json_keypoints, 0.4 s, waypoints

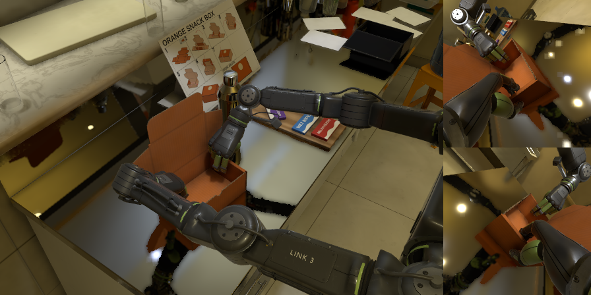R 618 -90 42, 16 8 -98, -7 99 7, 3, tips 17 37 124, 23 57 124, 5 53 123, -10 43 55, -22 42 51. L 639 121 55, 13 -3 -99, 13 99 -2, 14, tips 16 -40 122, 24 -68 125, 6 -68 124, -10 -42 59, -22 -40 54. Base. Camera 115 620 911, 43 -60 -67, -82 -58 -1
{"right": {"points": [598.9, -100.1, 160.4, 618.3, -102.0, 41.4, 616.7, -78.9, 43.0], "thumb": [17.4, 36.9, 124.0], "index": [22.9, 56.7, 124.2], "middle": [5.4, 53.5, 122.8], "ring": [-10.4, 43.5, 54.7], "little": [-21.9, 41.5, 51.5]}, "left": {"points": [623.8, 125.2, 173.5, 641.6, 138.0, 54.3, 637.3, 104.4, 54.8], "thumb": [15.8, -39.5, 122.2], "index": [24.1, -68.4, 125.3], "middle": [5.7, -68.5, 123.7], "ring": [-9.9, -41.7, 59.2], "little": [-21.6, -40.3, 53.6]}, "base": [0.0, 0.0, 0.000]}

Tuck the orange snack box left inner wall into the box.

{"right": {"points": [598.9, -103.8, 145.8, 615.5, -105.0, 26.5, 614.1, -84.6, 27.9], "thumb": [19.2, 69.0, 107.9], "index": [20.7, 42.6, 118.3], "middle": [5.1, 43.6, 117.6], "ring": [-10.8, 43.2, 56.3], "little": [-21.5, 41.7, 51.6]}, "left": {"points": [624.0, 132.7, 168.9, 639.8, 133.8, 49.5, 637.1, 113.6, 50.7], "thumb": [17.6, -58.8, 114.1], "index": [22.0, -52.3, 120.3], "middle": [5.8, -58.5, 120.2], "ring": [-9.9, -42.8, 57.7], "little": [-21.6, -41.3, 52.7]}}
